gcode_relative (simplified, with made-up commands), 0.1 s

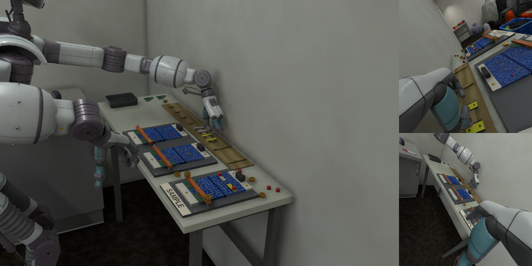R 297 -532 195, 0 0 -100, 83 56 0, 119, tips 21 -14 152, 30 130 154, 6 130 155. L 862 -102 36, 0 -2 -100, -9 100 -2, 10, tips 24 -37 133, 26 -79 135, 8 -54 93. Base. Camera 49 -1585 824, 41 81 -42, 90 -44 2

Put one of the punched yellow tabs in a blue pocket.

T2 G91 G1 X0.5 Y-0.1 Z-5.0 A0.0 B0.0 C0.0 S9.7
